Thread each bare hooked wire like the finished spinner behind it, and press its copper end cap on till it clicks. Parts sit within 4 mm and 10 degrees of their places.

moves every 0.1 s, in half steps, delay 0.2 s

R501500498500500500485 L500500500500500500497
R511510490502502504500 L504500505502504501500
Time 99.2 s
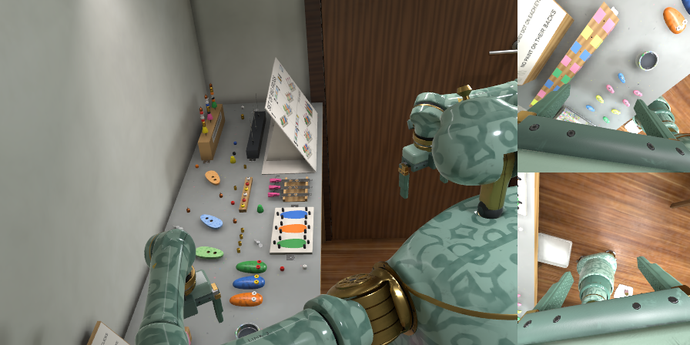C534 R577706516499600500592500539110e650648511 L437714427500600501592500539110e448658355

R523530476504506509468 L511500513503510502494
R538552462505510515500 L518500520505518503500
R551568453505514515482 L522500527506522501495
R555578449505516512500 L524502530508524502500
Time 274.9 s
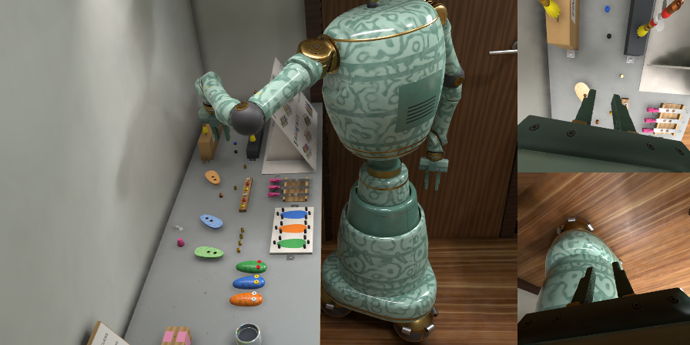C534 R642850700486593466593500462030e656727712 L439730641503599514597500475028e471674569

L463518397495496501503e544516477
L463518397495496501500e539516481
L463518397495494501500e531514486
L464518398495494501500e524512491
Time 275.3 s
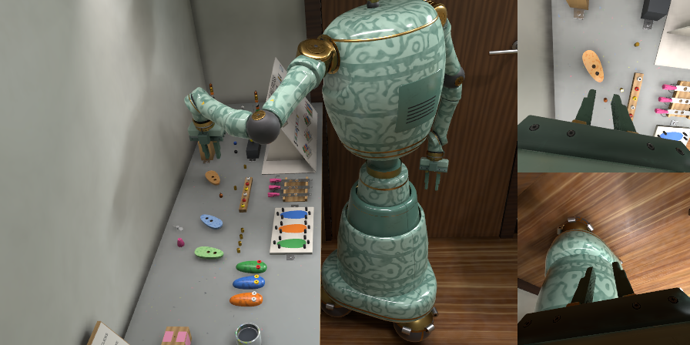C534 R642850700486593466593500462030e657727712 L431734620503599511598500478028e481678562

L464518398495496501500e519516495
L463518397495496501500e510512499
L463518397494496503500e504508500
L463516397494496503500e495508504
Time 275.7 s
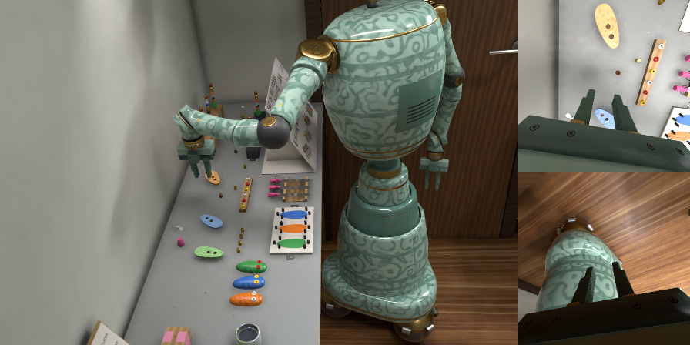C534 R642850700486593466593500462030e657727712 L424738599502600508598500481031e487681560

L464516398495494501503e490512508
L463516397493494500500e483512513
L462518399
L462516402495496501500
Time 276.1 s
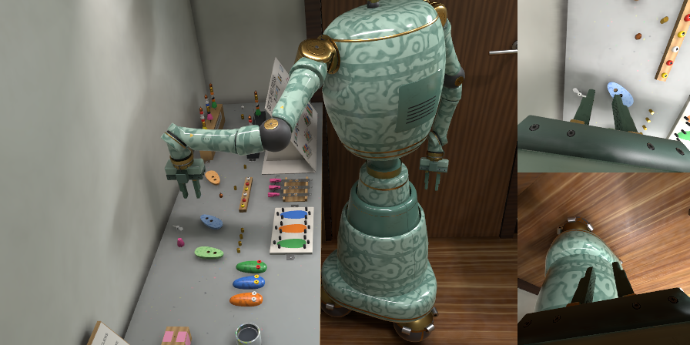C534 R642850700486593466593500462030e657727712 L416742578501600505599500485034e486683561

L465516405494496503500
L473518427494496503500
L482520452
L490512478
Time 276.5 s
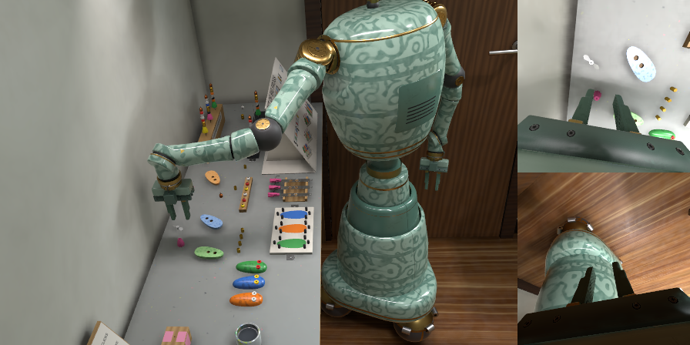C534 R642850700486593466593500462030e657727712 L408745557501600502599499488034e479684565

L496504491
hold
hold
hold
